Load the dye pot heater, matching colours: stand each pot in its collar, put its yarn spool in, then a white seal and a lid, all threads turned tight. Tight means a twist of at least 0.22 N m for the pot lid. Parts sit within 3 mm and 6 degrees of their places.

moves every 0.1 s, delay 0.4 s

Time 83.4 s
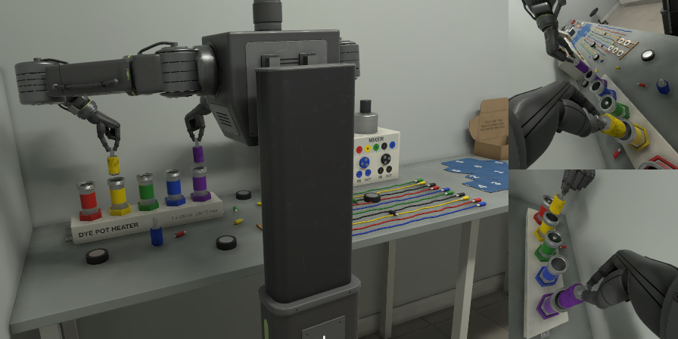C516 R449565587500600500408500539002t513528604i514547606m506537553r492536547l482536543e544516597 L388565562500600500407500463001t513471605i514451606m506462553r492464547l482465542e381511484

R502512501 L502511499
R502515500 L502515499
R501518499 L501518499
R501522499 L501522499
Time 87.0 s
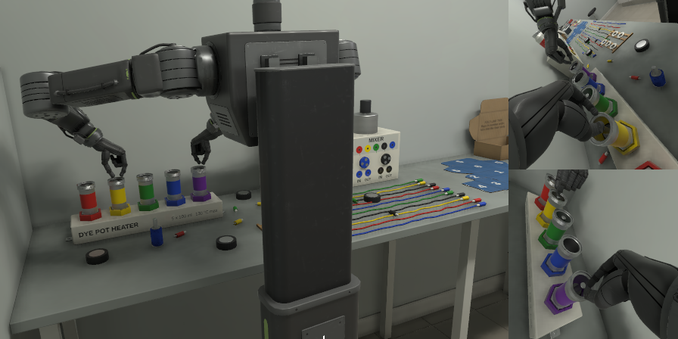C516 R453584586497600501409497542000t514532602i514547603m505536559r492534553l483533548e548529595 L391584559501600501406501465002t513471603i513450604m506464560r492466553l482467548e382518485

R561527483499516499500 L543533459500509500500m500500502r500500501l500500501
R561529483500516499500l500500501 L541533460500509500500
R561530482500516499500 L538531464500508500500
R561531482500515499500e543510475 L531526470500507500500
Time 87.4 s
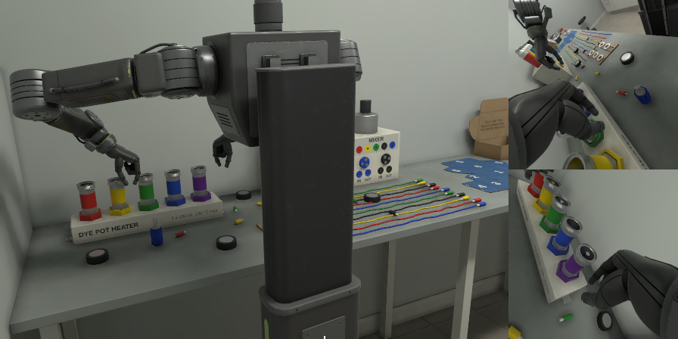C516 R473587581497600501418497557008t512525604i513554605m505536562r492534555l482533549e562532594 L405590546500600501403500474006t513474604i513447605m505464561r492467555l482467549e381517476

R560531483499515499500 L523519479500505500500
R559532483499515499500 L513511488
R559533483499515499500 L506505494
R558533483499515499500
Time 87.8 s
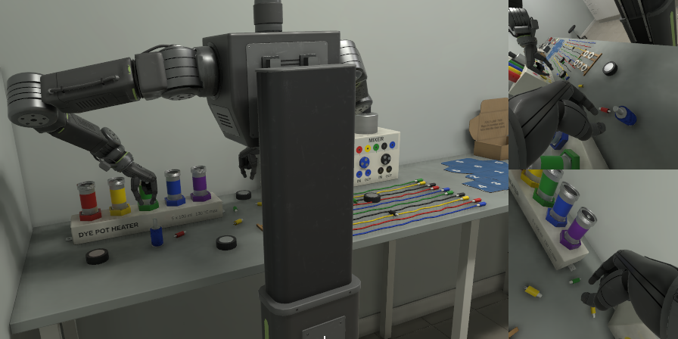C516 R493597576497600501430497571008t512525604i513554605m505536562r492534555l482533550e578538588 L418601534500600501401500484007t513475605i513446606m505464562r492467555l482467550e382519471

R557533483500514499500
R555533484500514499500e527497477
R552531485500513499500
R542525488499511499500
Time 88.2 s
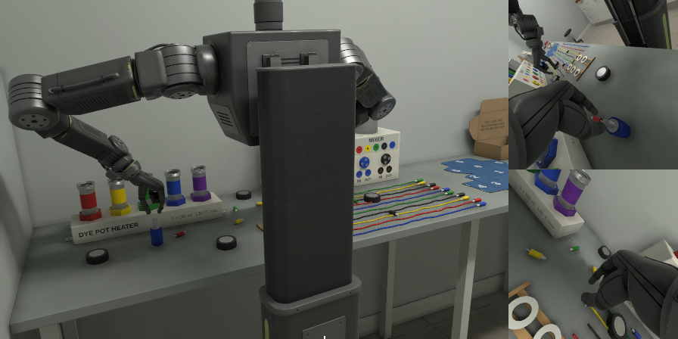C516 R513608572498600500444499583008t512525604i513554605m505536562r492534555l482533550e593540579 L423605530500600501401500487008t513475605i513446606m505464562r492467555l482467550e382520471

R531519491499508499500
R517511494
R508505497500502500500
hold
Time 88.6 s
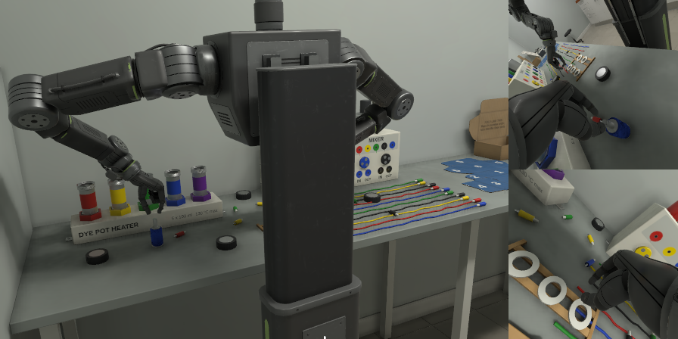C516 R531619567499600500458499591008t512525604i513554605m505536562r492534555l482533550e604540570 L423605530500600501401500487008t513475605i513446606m505464562r492467555l482467550e382520470

hold
hold
hold
hold
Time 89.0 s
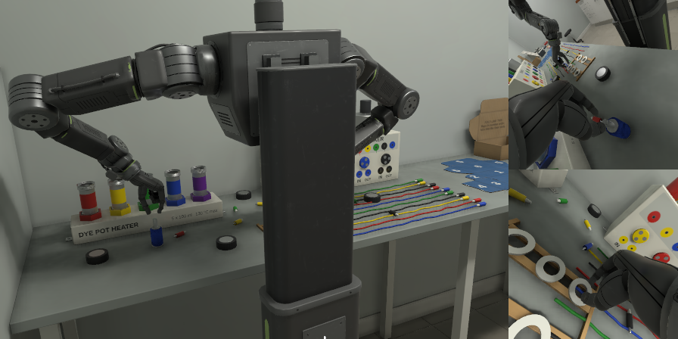C516 R537623565499600500462500593008t512525604i513554605m505536562r492534555l482533550e607539567 L423605530500600501401500487008t513475605i513446606m505464562r492467555l482467550e382520470

R499500499 L500500499
hold
R499500499
L500500499
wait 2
R500503499t500494500i500506500 L500503499t500504500i500496500
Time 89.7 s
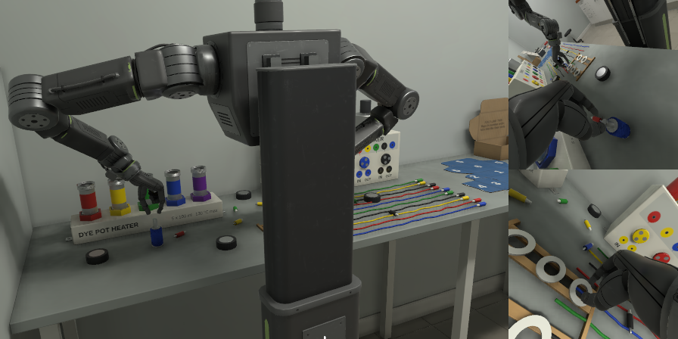C516 R537623565499600500463500593008t512525604i513554605m505536562r492534555l482533550e607539567 L423605530500600501401500487008t513475605i513446606m505464562r492467555l482467550e382520470

R500506499501500499500t500488500i500512500 L501507499499500500500
R500510499t500484500i499516500 L501512499
R501512500t500487500i499513500 L501514500
R501512500500500500500i500507500 L500513500
R500510499 L500511499
hold
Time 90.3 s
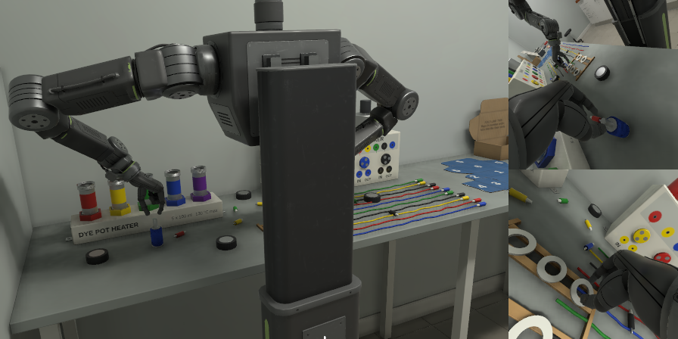C516 R537624565499600500463500593015t512520605i513559605m505536562r492534555l482533550e606540567 L423606530500600500401500487011t513478605i513444606m505464563r492467555l482467550e382521471

L501503499
hold
hold
R501500500
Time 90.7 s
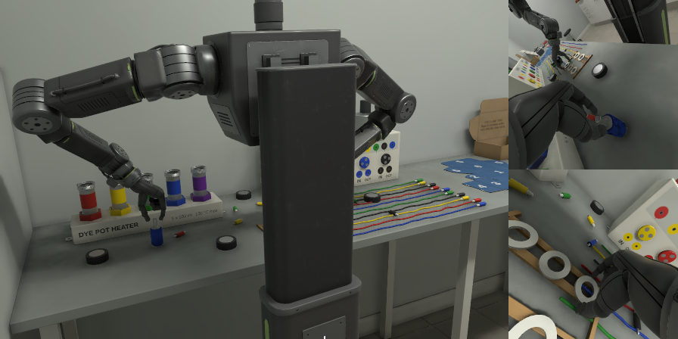C516 R537628565500600500463500593034t512507605i513571605m505536562r492534555l482533550e605542567 L423610530500600499401500487013t513479605i513443606m505464563r492467555l482467550e382523473

hold
Rt500506500i500494500 L500499499t500493500i500506500
Rt500507500i500493500
Ri500495500l500500499 Li500506500
Rt501510499i501491499m500500498r500500498l500500498 Lt500495500i501507500
Rt501512498i501488498m500500497l501500498 Lt500495500i501506500
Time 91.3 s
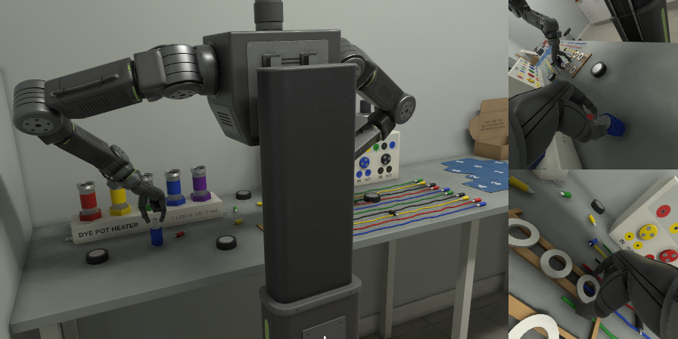C516 R537628565500600500463500593034t512507605i513571605m505536562r492534555l482533550e604543567 L423611530500600500401500487013t513479605i513443606m505464563r492467555l482467550e382523473

Rr500500498l501500498 Lt500495500i501506500
Rt501512498i501487498m500500497r500500498l501500498 Lt500496498i500505498
Rm500500497r500500498 Lt500492497i501510496m500500498r499499499l500500499
Rr500500498l500500498 Lt501487495i502514494m500500497r500500497l500500498
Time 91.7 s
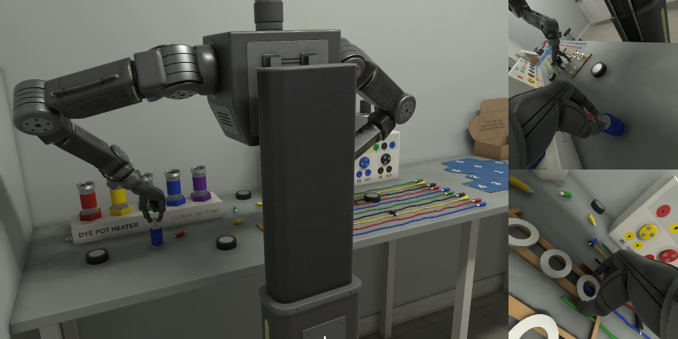C516 R537628565500600500463500593027t512512605i513567605m505536562r492534555l482533549e604543567 L423611530500600500401500487003t513472605i513449606m505464563r492467555l482467550e382523473

Rm500500497r500500498l500500498 Li502512495l501500498
R500495499 L501495500t502486495i502512495m500500497r500500498l501500498
R500487500500499500500m500500498r500500498l500500498 L501487500m500500497r500500498l501500498
R497478504500497500500 L501478503r500500498
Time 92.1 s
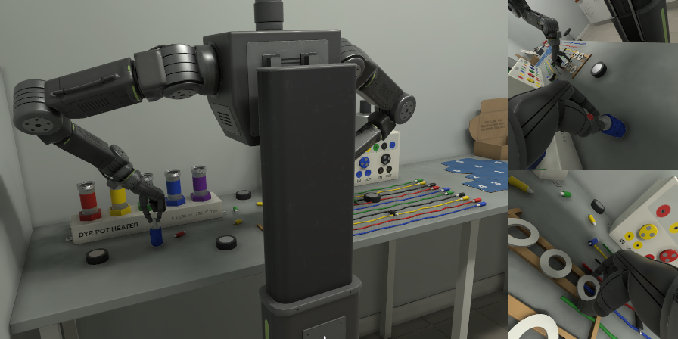C516 R537628565500600500463500593026t513513604i513566605m505536558r492534552l483533547e604543567 L423611530500600500401500487001t513472605i513452606m505464562r492467555l482467550e382523473

R494470510500495500500m500501498r499501498 L502469508500499500500
R487464519500490500500 L503462517500498500500t501488496i502513495m500500497r500500498l500500498
R479458528500485500500e505472511 L505455528500496500500
R472454533500481500500e502471514 L506450537500494500500
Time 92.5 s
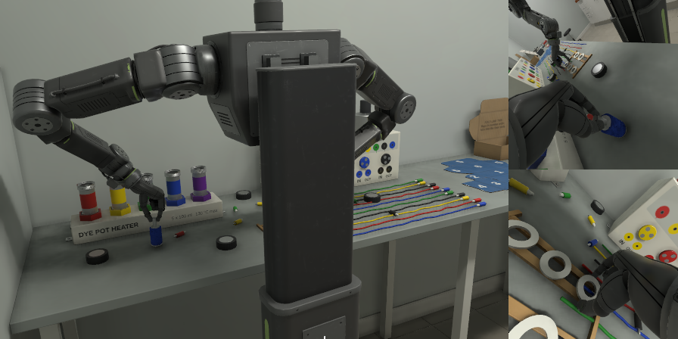C516 R537627565500600500462500593026t513513604i513566605m505536555r492534550l482533545e605542567 L423610530500600500401500487000t513471604i513452605m505464559r492466552l483467547e382523473

R467451534500479500500e498472516 L507448542500493500500t502488496m500500498r500499498l500499498
R464451531500477501500r500501499l500501499e495475516 L507447544500493500500
R460452527500476501500 L507447544501493500500
R458453521500476501500 L508448545501493500500m500499499r499499499l500499499e501486530
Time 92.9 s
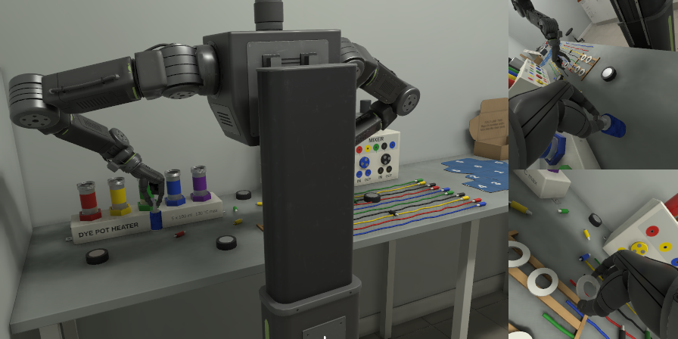C516 R534618569500600500456500590026t513513604i513566605m505537553r491535548l482533544e607535569 L423600533500600500401500486000t513470604i513452606m505463556r492467550l483467546e382519472

R455454516500476500500 L508450546501493500500e503484535
R453455511500476500500 L508458549501492500500
R451456506500476500500 L508470553500492500500
R450457500500477501500 L508483550500492500500
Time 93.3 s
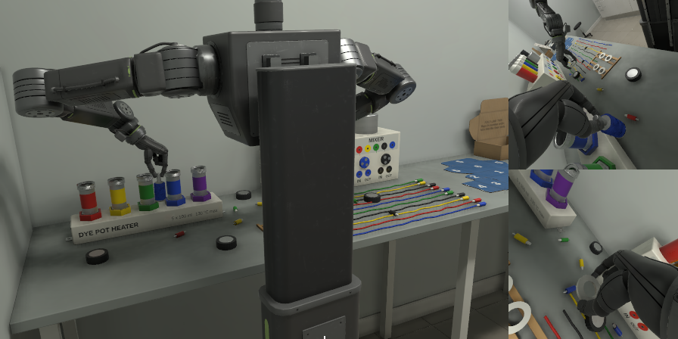C516 R520600582500600500432500574026t513513604i513566605m505537553r491535548l482534543e606526575 L425581550500600500403500477000t513470604i513452606m505463554r492466548l482466543e381516480

R451458495500478501500 L507493541501493500500r500499499
R457463492500481501500 L505499527
R467470491500485500500e471482518
R478480492500490500500 L502500503501499500500e502498506
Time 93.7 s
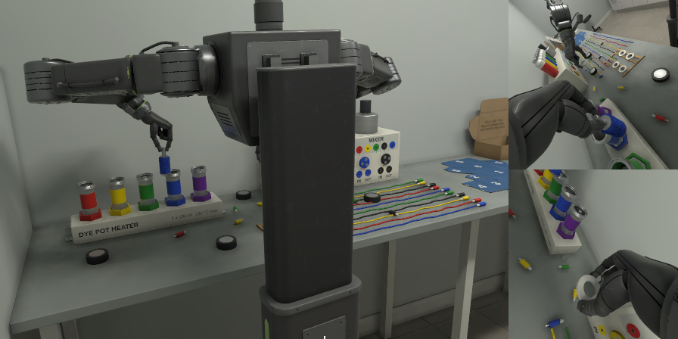C516 R505585586501600500414501552026t513513604i513566605m505537553r491536547l482534543e597521583 L427566567500600500405500469001t513470604i513452606m505462553r491465547l482465543e382511492

Le501498503
L501499499
Rt500512498r500501499l500501500
R501500500500500501500
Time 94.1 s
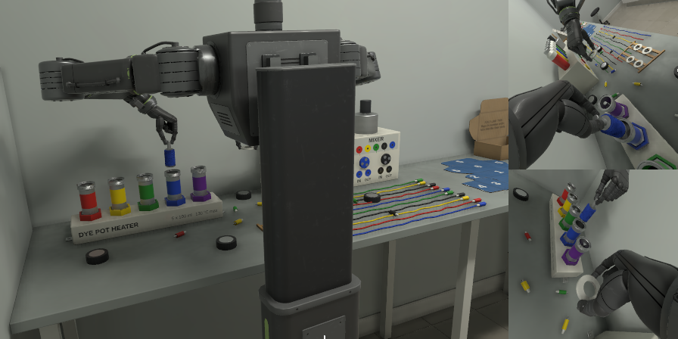C516 R489572584500600500405500531026t513513604i513566605m505537553r491536547l482534543e585515591 L428565578500600500407500463001t513470604i513452606m505462553r491464547l482465543e385511502

hold
hold
L500502498500500499500
L500505498501500498500
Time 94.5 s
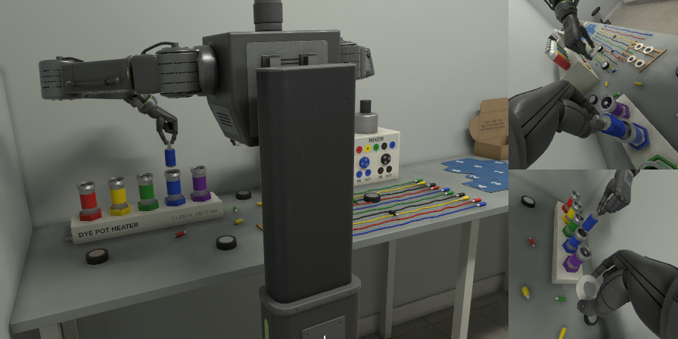C516 R487569583500600500403500526026t513513604i513566605m505537553r491536547l482534543e582513592 L428565578500600500407500463001t513470604i513452606m505462553r491464547l482465543e385511502

L500509498
L501511499
L501515499
L501518499
